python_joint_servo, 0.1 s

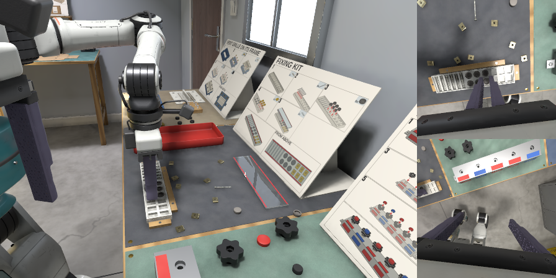R joints 112 43 -87 121 -66 97 -100, 342 -150 213, 0 0 -100, 0 -100 0, 128. L joints 94 48 -105 123 -94 79 101, 365 180 25, 0 0 -100, 43 -90 0, 16. Torso joints 291. Base. Camera 567 -304 412, -13 89 -44, 99 16 3
right.servo_j([1.960, 0.756, -1.515, 2.115, -1.159, 1.692, -1.748])
right.gripper.move(0.128)
left.servo_j([1.640, 0.839, -1.833, 2.152, -1.647, 1.371, 1.758])
left.gripper.move(0.016)
torso.move(0.291)
base.move(0.000, 0.000, 0.000)

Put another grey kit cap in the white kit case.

left.servo_j([1.638, 0.838, -1.834, 2.150, -1.649, 1.369, 1.757])
left.gripper.move(0.031)
